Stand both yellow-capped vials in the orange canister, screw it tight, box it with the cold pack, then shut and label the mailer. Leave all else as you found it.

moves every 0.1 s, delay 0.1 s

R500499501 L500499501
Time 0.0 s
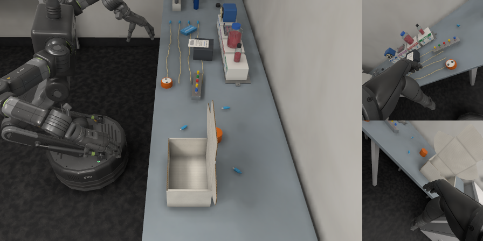C546 R427721421500600500598500521096t515488623i521606624m504606625r487607622l472604602e336678450 L449697579500600500402500479096t515512623i521394624m504394625r487393622l472396602e416657653

R500496501 L499496501
R499489501e499496498 L499489501e495487498
R499481501500500499500e497490496 L498480501500500499500e492477497
R498473501e497483495 L498472501e489469497
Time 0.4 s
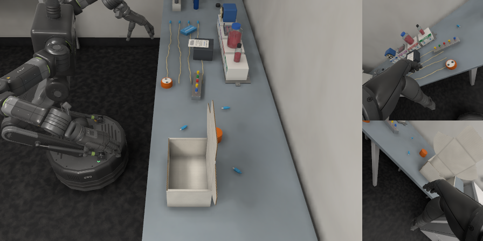C546 R427719421500600500598500521096t515488623i521606624m504606625r487607622l472604602e336677450 L449695579500600500402500479096t515512623i521394624m504394625r487393622l472396602e415656653

R498471501e499480495 L498471501e490471497
R500474501e500480495 L500475501e491473497
R502476501e500479495 L501477501e492474497
R501477501e499478496 L501479501e493475497
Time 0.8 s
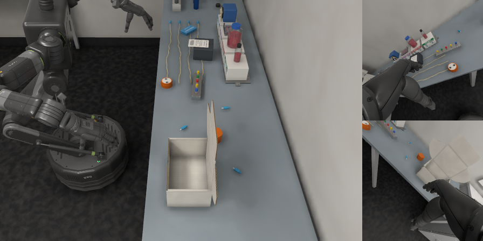C546 R426707421501600500598499521096t515488623i521606624m504606625r487607622l472604602e335667448 L448682579501600500402501479096t515512623i521394624m504394625r487393622l472396602e410641652

R501476501e500478496 L501478502e493475497
R501477501e500478496 L501478502e494476497
R501478502e500477497 L502480502e495477497
R501483502e500478497 L502485501e496480497
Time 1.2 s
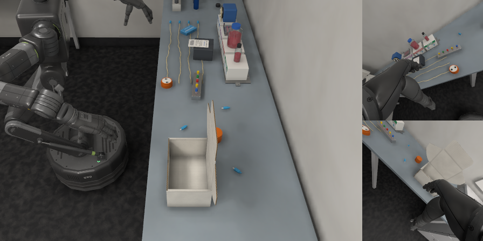C546 R427698421501600500598499521096t515488623i521606624m504606625r487607622l472604602e334658447 L449674579501600500402501479096t515512623i521394624m504394625r487393622l472396602e407631652

R501491502500500501500e501485498 L502493501500500501500e498487498
hold
hold
hold
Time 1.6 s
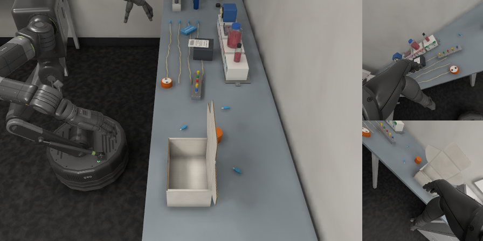C546 R427696421500600500598500521096t515488623i521606624m504606625r487607622l472604602e334654446 L449672579500600500402500479096t515512623i521394624m504394625r487393622l472396602e406628652

hold
hold
hold
Lr500504501
Li501500500m501500500r500524499l501512505
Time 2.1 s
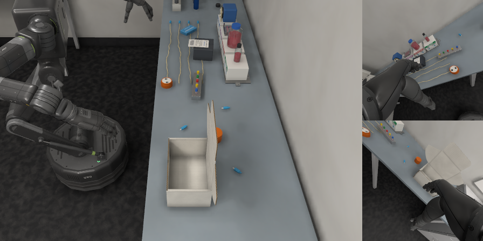C546 R427696421500600500598500521096t515488623i521606624m504606625r487607622l472604602e334654446 L449672579500600500402500479096t515512623i521394624m504394625r487393622l472396602e406628652

Li502500500m502500500r501557481l505543504
Li502500500r502559455l507562480
Lr502536452l505549456
Lr501510469l502521458
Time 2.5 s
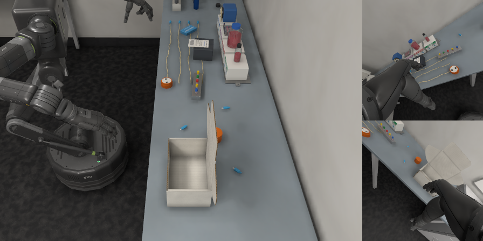C546 R427696421500600500598500521096t515488623i521606624m504606625r487607622l472604602e334654446 L449672579500600500402500479096t515512623i523395624m506394625r489457590l478453595e406628652

Ll500502477
hold
Lr501500498l501499497
Rr500497501 Lr501500498
Ri501500500m501500500r500476499l501488505 Lr500500498
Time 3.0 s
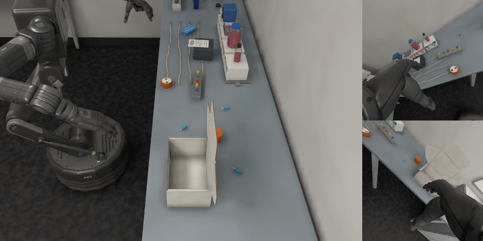C546 R427696421500600500598500521096t515488623i521606624m504606625r487607622l472604602e334654446 L449672579500600500402500479096t515512623i523394624m506394625r490460570l478462561e406628652

Ri502500500m502500500r501442481l505457504 Lr500500498
Ri502500500r502441455l507438480 Lr500500498
Rr503464451l505451456
Rl503480459
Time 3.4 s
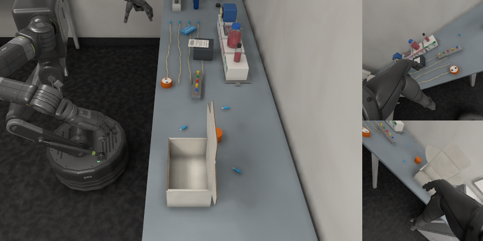C546 R427696421500600500598500521096t515488623i523605624m506606625r488549601l476559604e334654446 L449672579500600500402500479096t515512623i523394624m506394625r490460567l479461560e406628652

Lr500499499
Rl500501492
R505500504t500504501i500493501m500496500r500501495l500501495
R517503512t500509501i500488501m500491500
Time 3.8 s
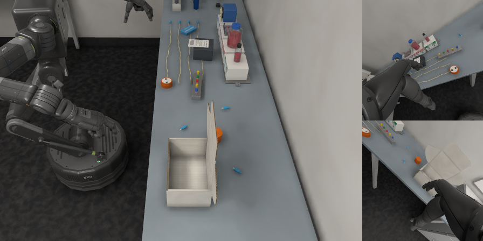C546 R427696421500600500598500521096t515488623i523605624m506606625r490540570l479539562e335654446 L449672579500600500402500479096t515512623i523394624m506394625r490460566l479461560e406628652

R531507522500501500500t500511501i501486501m500488500l500500499
R544510532500502500500t500513500i501488500m500488500
R552512540t500512500i500489500m500488500
R555513545499502500500t500512500i500489500m501488500
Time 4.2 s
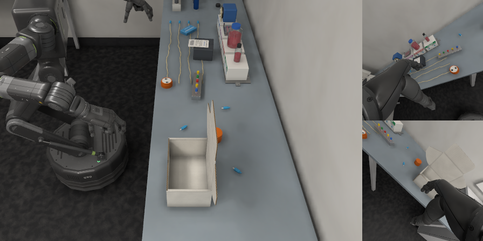C546 R437699428500600501598500519076t515500624i524590626m506594625r490540566l478539560e341654445 L449672579500600501402500479096t515512623i523394624m506394625r490460566l479461560e406628652

R554513546499503500500t500513500i500489500m501488500
R550513548500503500500t500512500i500488500m500488500
R548512551500503499500t500510500i500488500m500488500
R545512553500503499500t500509500i500494500m500488500
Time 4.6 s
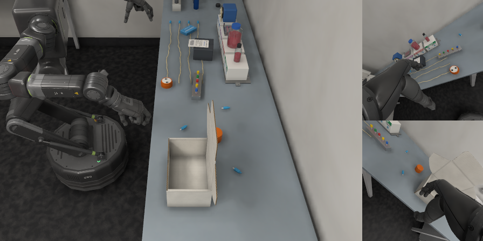C546 R459704446499600500599501516046t515516624i524575626m507578625r490540566l478539560e358655443 L449672579500600501402500479096t515512623i523394624m506394625r490460566l479461560e406628652

R543512554500504500500t500509500i500494500m500495500
R541513557500504500500t500505500m500495500
R538513558500504500500t500503500m500497500
R536513560500504499500i500498499m500498499
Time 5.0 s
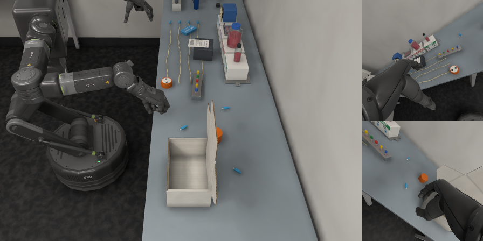C546 R476710468499600500599501511026t515526624i524566626m506568625r490540566l478539560e377661445 L449672579500600501402500479096t515512623i523394624m506394625r490460566l479461560e406628652

R534512561500505499500t500507499i499496499m500496499r500500499l501500499e549516520
R532512561500505499500t500502500i499500500m500499500r500499500l501500500
R531512562499505499500t500504499i500499500m500498500r500500499
R529515562499505500500t500499500i501502500m500501500r500500501
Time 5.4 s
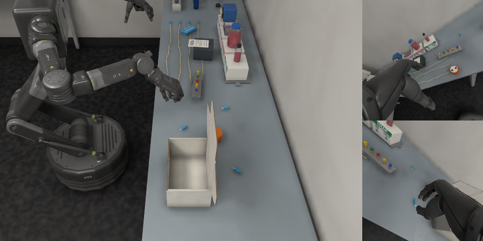C546 R492716495500600501600500504019t515530624i523563625m506564625r490540566l479539559e402670456 L449672579500600501402500479096t515512623i523394624m506394625r490460566l479461560e406628652

R529515561500505500500m500501500
R531516560500505500500
R532516560500505499500
R533517559499505499500
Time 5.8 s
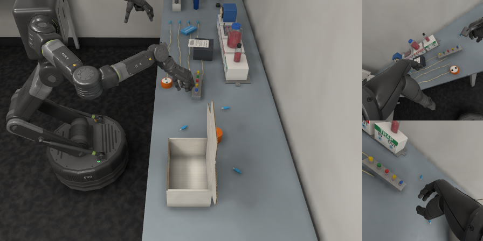C546 R505723520499600500600501497020t515530624i524565625m506565625r490540566l479539560e420677474 L450672579500600501402500479096t515512623i523394624m506394625r490460566l479461560e406628652

R533517556499504499500e535510557
R528514546500504499500e527505551
R522510533500503499500
R511505516
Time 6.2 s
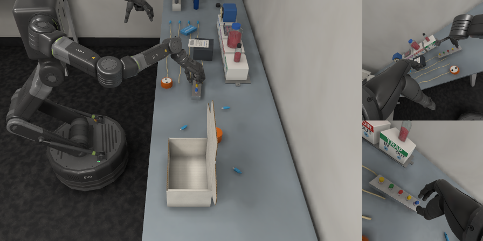C546 R516729539499600500600501492020t515530624i524565625m506565625r490540566l479539560e430679491 L450672579500600501402500479096t515512623i523394624m506394625r490460566l479461560e406627651

R503501505
hold
hold
hold
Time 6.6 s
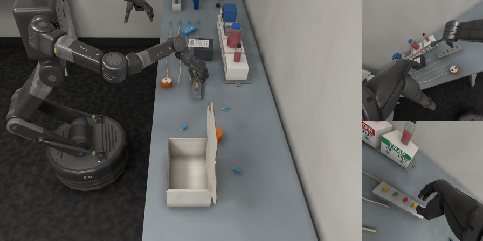C546 R519731543500600500600500491020t515530624i524565625m506565625r490540566l479539560e432680496 L449672579500600501402500479096t515512623i523394624m506394625r490460566l479461560e407627651

hold
hold
R498497501
hold
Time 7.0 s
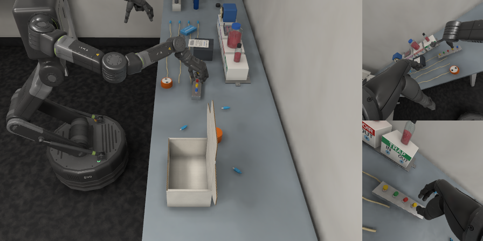C546 R519731543500600500600500491020t515530624i524565625m506565625r490540566l479539560e432680496 L450672579500600500402500479096t515512623i523394624m506394625r490460566l479461560e406627651

hold
hold
R499509501
R500519501
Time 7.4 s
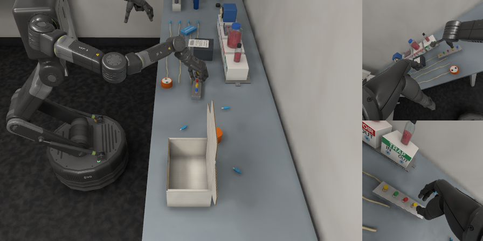C546 R519732543500600500600500491020t515530624i524565625m506565625r490540566l479539560e432680496 L449672579500600501402500479096t515512623i523394624m506394625r490460566l479461560e406627651

R499523501
R499517501t500502500i500498500m500498500
R499511501t500504500i500496500m500496500
R499507501m500496500
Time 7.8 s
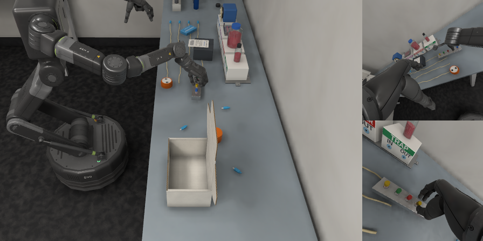C546 R519739543500600500600500491018t515530624i524564625m506564625r490540566l479539560e432684497 L450672579500600501402500479096t515512623i523394624m506394625r490460566l479461560e407627651

R499502501t500503500i500496500m500496500
Rt500503500i500496500m500496500
Rt500503500i500496500m500496500
Rt500503500i500496500m500495500
